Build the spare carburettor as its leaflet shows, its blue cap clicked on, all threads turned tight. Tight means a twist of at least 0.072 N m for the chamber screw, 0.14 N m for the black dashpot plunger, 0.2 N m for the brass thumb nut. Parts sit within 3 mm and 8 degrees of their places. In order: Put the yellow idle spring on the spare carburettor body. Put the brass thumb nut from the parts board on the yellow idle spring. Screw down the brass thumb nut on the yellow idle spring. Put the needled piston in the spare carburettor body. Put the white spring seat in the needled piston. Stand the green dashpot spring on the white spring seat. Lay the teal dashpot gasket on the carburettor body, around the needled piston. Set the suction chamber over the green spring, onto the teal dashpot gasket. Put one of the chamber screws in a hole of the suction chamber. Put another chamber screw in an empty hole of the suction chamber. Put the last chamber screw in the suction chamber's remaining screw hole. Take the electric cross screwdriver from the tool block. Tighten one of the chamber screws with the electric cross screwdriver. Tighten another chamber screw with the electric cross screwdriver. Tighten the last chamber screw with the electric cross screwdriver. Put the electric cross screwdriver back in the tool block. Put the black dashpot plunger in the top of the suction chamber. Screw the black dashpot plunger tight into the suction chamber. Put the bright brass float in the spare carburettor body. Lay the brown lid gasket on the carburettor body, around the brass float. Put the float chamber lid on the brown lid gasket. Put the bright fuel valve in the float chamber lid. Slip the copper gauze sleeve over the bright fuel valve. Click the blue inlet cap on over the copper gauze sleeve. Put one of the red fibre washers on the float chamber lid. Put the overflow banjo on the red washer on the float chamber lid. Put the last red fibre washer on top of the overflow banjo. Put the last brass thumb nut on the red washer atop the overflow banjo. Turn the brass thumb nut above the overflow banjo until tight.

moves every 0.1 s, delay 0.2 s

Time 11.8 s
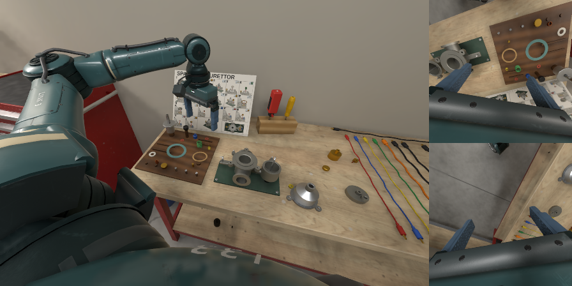C542 R615563246500600500463500593110e621526173 L490580364500600500428500569110e420533336 E538542

B500502499
hold
hold
hold
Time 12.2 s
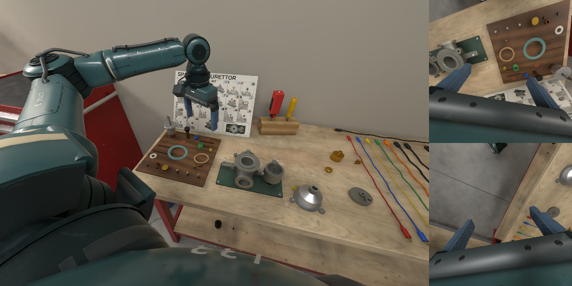C542 R615563246500600500463500593110e620526173 L490580364500600500428500569110e420533336 E538542

hold
L501508504500498500460
L503518509500496500460
L504530515500493500460
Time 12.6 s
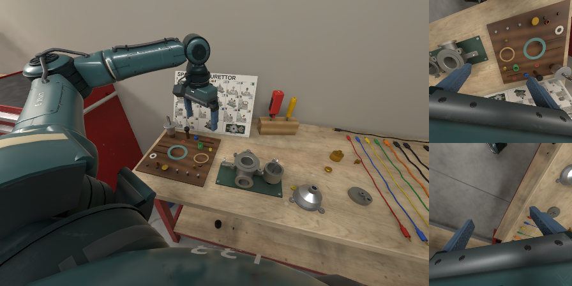C542 R615563246500600500463500593110e620526173 L490580364500600500428500569110e420533336 E538542

L506539519500490500460
L506543521500490500460
L506544522500490500460
L506544522500489500460e517509508
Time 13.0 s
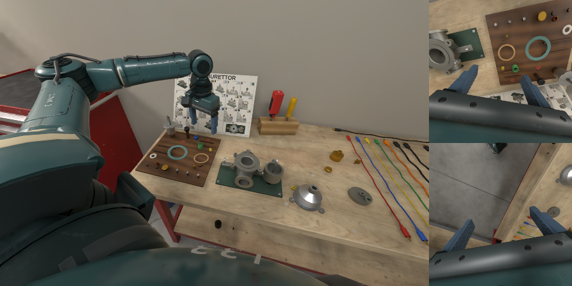C542 R615563246500600500463500593110e620526174 L492592370500600500421500562080e423536338 E538542

L506544521500489500465e519508508
L506542520501490499500
L505540518501491499500
L503532512500494500500
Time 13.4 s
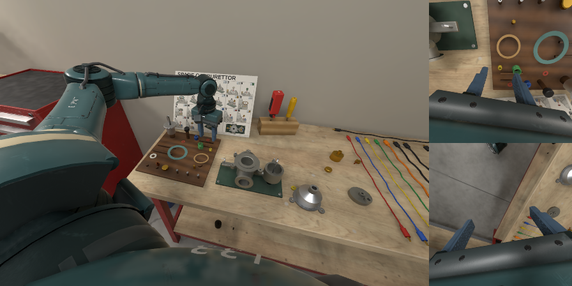C542 R615563246500600500463500593110e620526174 L494612379499600499413500549044e431540342 E538542

L502523505500498500500
L501511501
L500503500
hold
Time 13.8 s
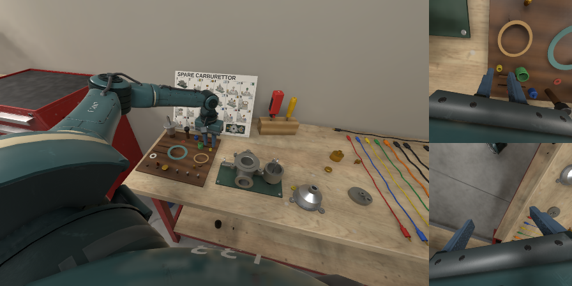C542 R615563246500600500463500593110e620526173 L496626385500600499409500541027e438546344 E538542

hold
L501505499
L501511499
L501514499
L501512500
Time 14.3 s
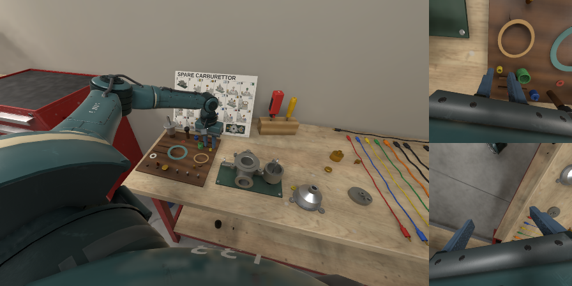C542 R615563246500600500463500593110e620526174 L496628385500600500409500541027e438547344 E538542

L500507500
hold
hold
L500499500500500500496
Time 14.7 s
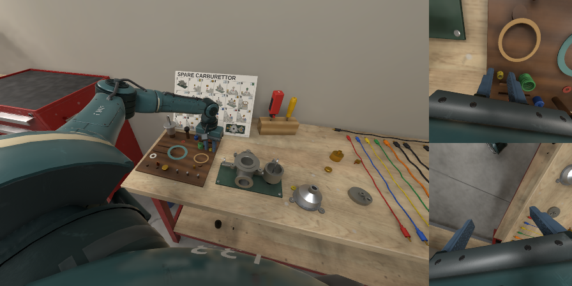C542 R615563246500600500463500593110e620526173 L496633384500600500409500541027e439549344 E538542

hold
L500500500500500500496
hold
L500500500500500500496
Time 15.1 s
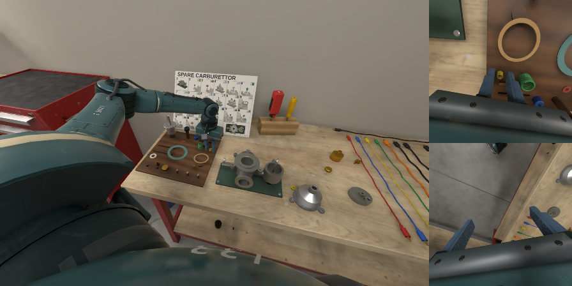C542 R615563246500600500463500593110e620526174 L496632384500600500409500541023e439549344 E538542

hold
L500500500500500500496
hold
L500500500500500500497
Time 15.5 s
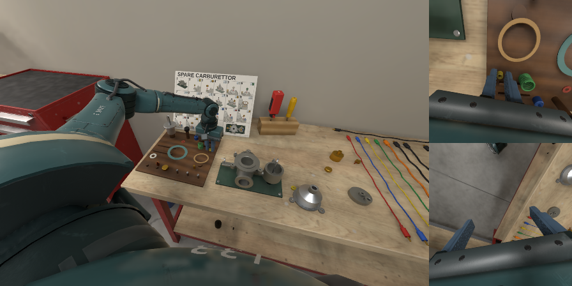C542 R615563246500600500463500593110e620526174 L496632384500600500409500541016e439549344 E538542

hold
hold
L500500500500500500497
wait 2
L501491499
L502481497
L506472488
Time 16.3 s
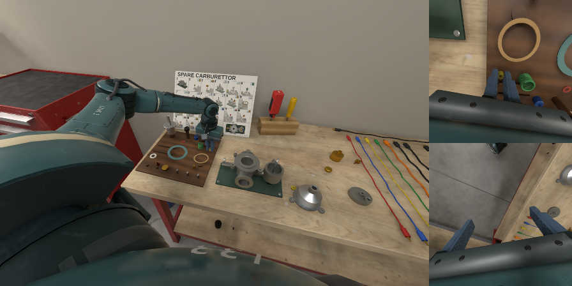C542 R615563246500600500463500593110e620526174 L496632384500600500409500541012e439549344 E538542

L509468478e490484498
L513468470
L515469465
L516470464
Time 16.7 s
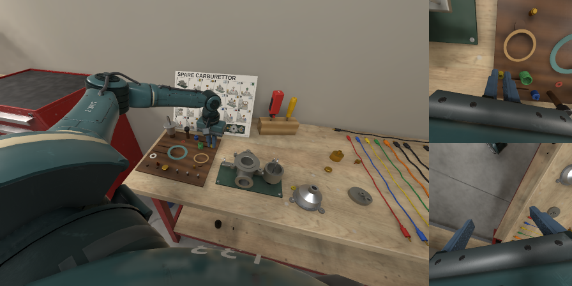C542 R615563246500600500463500593110e620526173 L499621379500600500409500541012e436544343 E538542

L517472464
L518478462
L517486462
L512499473e507496502
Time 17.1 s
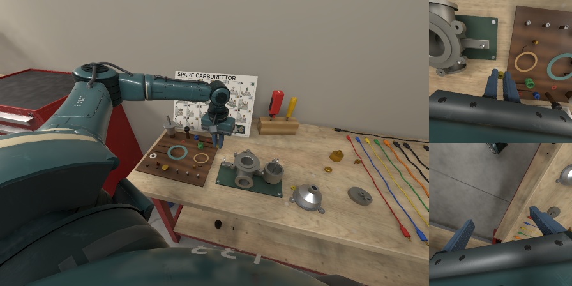C542 R615563246500600500463500593110e620526174 L505608364500600500409500541012e434539343 E538542

L507509486
L503509494
hold
L500501500
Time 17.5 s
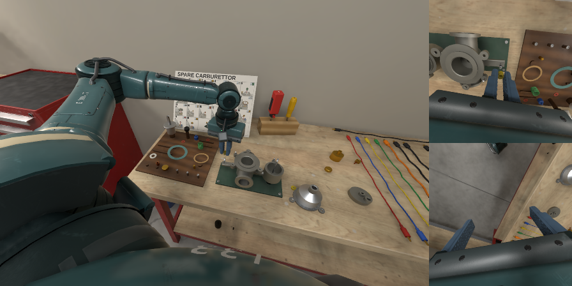C542 R615563246500600500463500593110e620526174 L511606352500600500409500541012e437538344 E538542

hold
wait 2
L499504501499500501500
L498507502
L498508502
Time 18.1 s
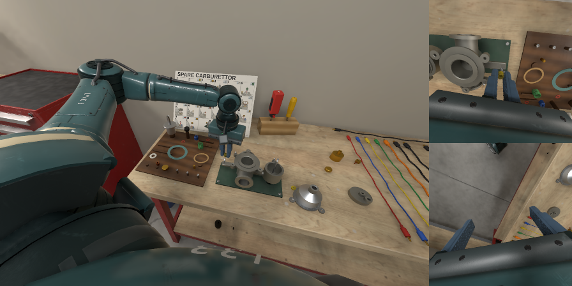C542 R615563246500600500463500593110e620526174 L511608352500600500409500541012e437538344 E538542

L499509501
L499513500
L500516500
L500514500
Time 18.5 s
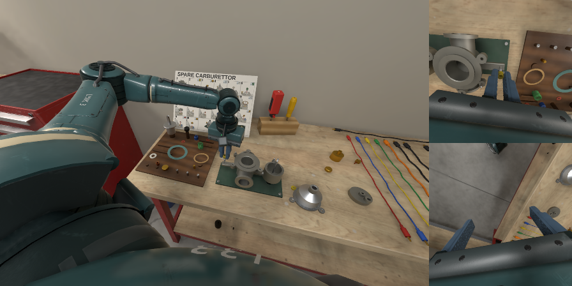C542 R615563246500600500463500593110e620526174 L510611352499600499409500541012e437539344 E538542

L500510500
L500505500500500500500
hold
hold
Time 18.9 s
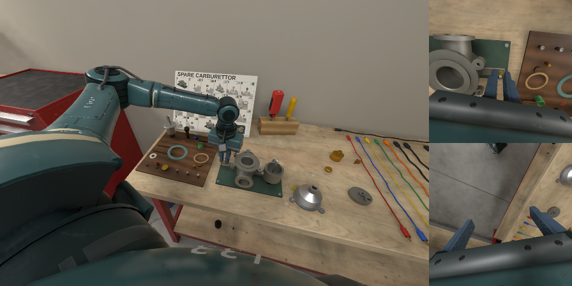C542 R615563246500600500463500593110e620526174 L510617352499600499409500541012e438542344 E538542

L500501500500500500508
hold
hold
hold
L500500500
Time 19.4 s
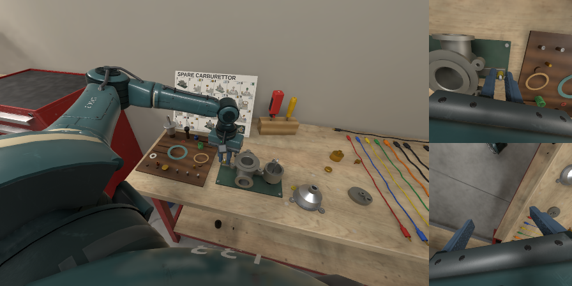C542 R615563246500600500463500593110e620526174 L510617352499600499409499541020e438542344 E538542

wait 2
L500489500
L498479500500499500500
L487474501500493500500
L473475502500487500521
L462487503500482500500e463495485
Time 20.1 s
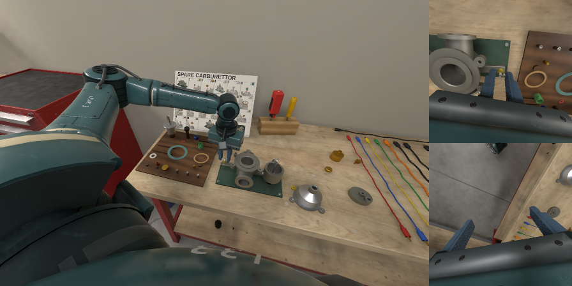C542 R615563246500600500463500593110e620526174 L510613352499600499408499540020e437540344 E538542

L456501503500479500500e461501482
L454510503500475500500e461506479
L452514504500473500500
L450517503500472500500
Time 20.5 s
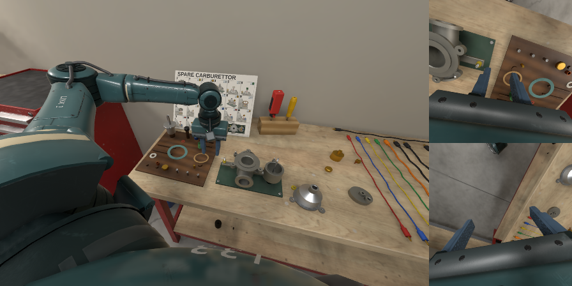C542 R615562246500600500463500593110e620526174 L495607353500600500401500516041e422539338 E538542

L450517503500472500500
L450516504500472501500
L449516504500472501500
L452516504500473500500
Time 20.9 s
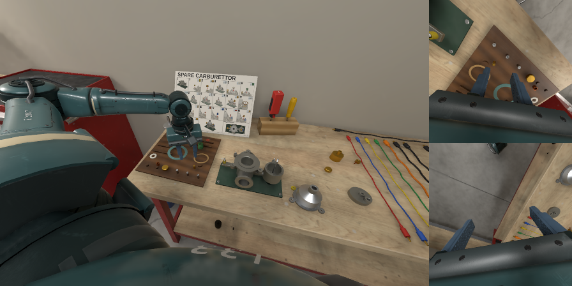C542 R615563246500600500463500593110e620526173 L474614355500600500403500474041e406543326 E538542

L458516503500476500500
L473518502500485500500
L487519501
L495512500
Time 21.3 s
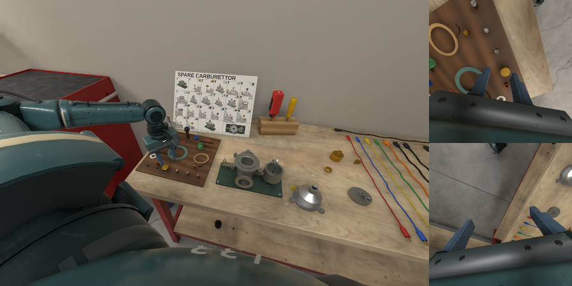C542 R615563246500600500463500593110e621526174 L453621356500600500421500438041e395544314 E538542

hold
hold
L501500500
L501501501
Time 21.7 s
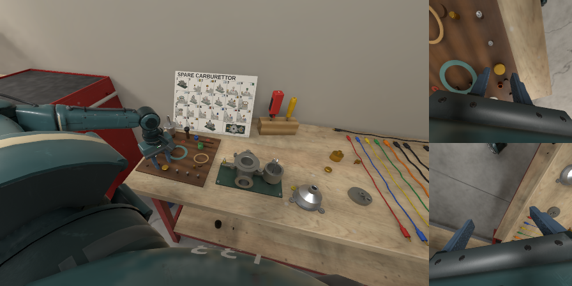C542 R615563246500600500463500593110e620526174 L449626357500600500424500435041e394544313 E538542

L502507501
L502512500
L502514500
L501513500
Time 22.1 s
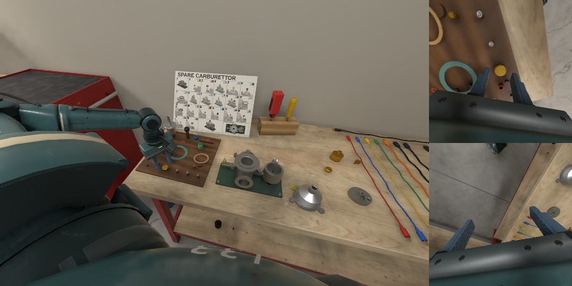C542 R615563246500600500463500593110e620526174 L450628357500600500424500435041e395544314 E538542

L500508500
hold
hold
L500500500500500500460
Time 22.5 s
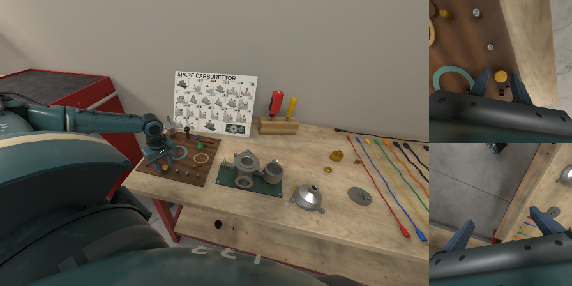C542 R615563246500600500463500593110e620526173 L450633357500600500424500435041e396544316 E538542

hold
hold
hold
hold
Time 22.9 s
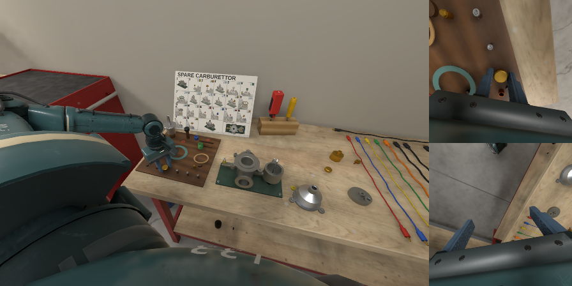C542 R615563246500600500463500593110e620526174 L450633357500600500424500435025e396544316 E538542

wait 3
L501491500
L504482500500499500500
L516476499500496500500
L529474497500494500500
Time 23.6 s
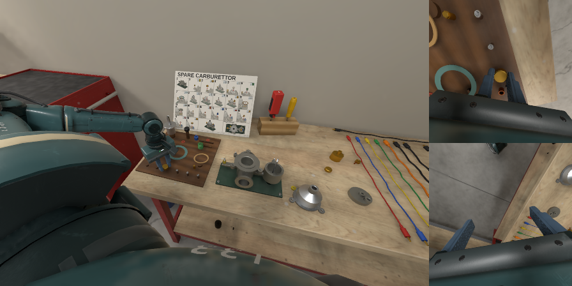C542 R615563246500600500463500593110e620526173 L451630357500600500424500435024e396544315 E538542

L539475497500492500500
L544479497500491500500
L546480497500490500500
Re500501500 L546480496500490500500e529494527
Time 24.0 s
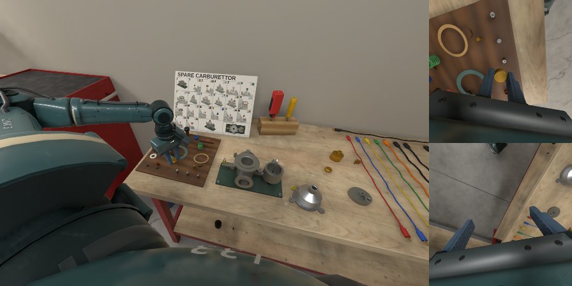C542 R615563246500600500463500593110e620526174 L464619356500600500431500427024e399544319 E538542

L546481496499491500500e531491527
L546480497500490499500e534491525
L546481497500489499500e535492523
L546483497500489500500e539491522
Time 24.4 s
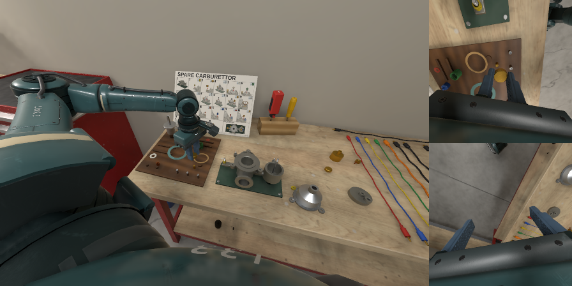C542 R615563246500600500463500593110e620526174 L484611354499600500443500418024e412541331 E538542

L546488496499490500500e541492520
L544494497500491499500e539493516
L531505498500495499500
L516512499
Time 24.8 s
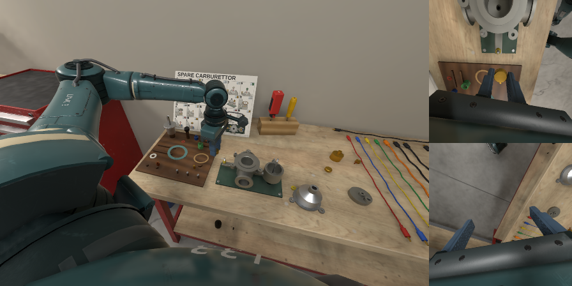C542 R615563246500600500463500593110e620526174 L504604353499600500457499410024e428538341 E538542

L505510499
L501503500
L500500500500500500500
hold
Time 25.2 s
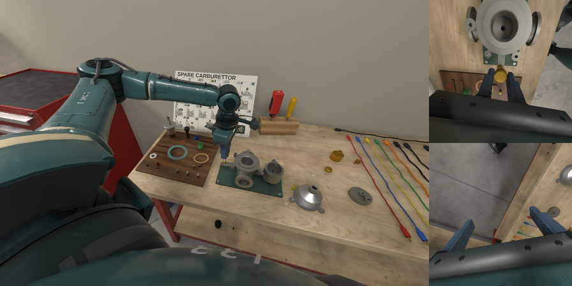C542 R615563246500600500463500593110e620526173 L511608352500600500459500409024e437538344 E538542

L500501500
L499505500500500501500
L499509500
L499510500
L500509500
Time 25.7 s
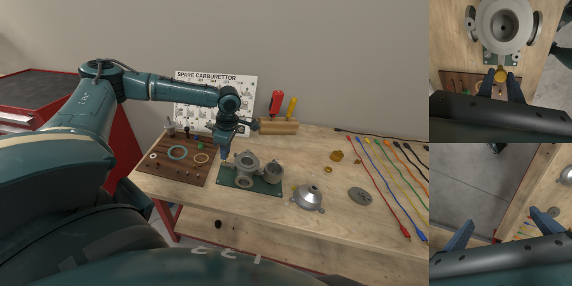C542 R615563246500600500463500593110e620526174 L510609352499600500459500409024e437538344 E538542

L500505500
hold
L500501500
hold
